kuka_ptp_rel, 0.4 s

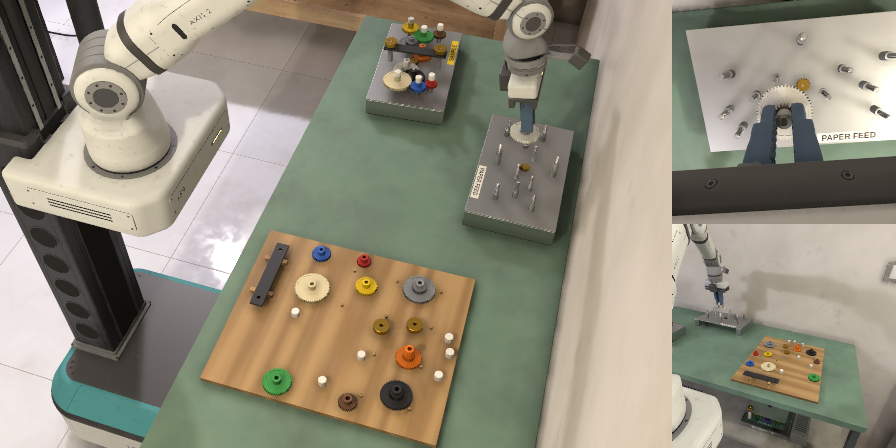R joints -22 49 70 -6 50 25, 727 250 984, 20 0 -98, 0 -100 0, 12. Torso joints 545. Base. Camera 714 -822 1893, -20 62 -76, 95 31 0

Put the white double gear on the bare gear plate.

PTP_REL {A1 0.20, A2 4.16, A3 -7.04, A4 0.26, A5 2.85, A6 -0.58}
GRIP(0.0)
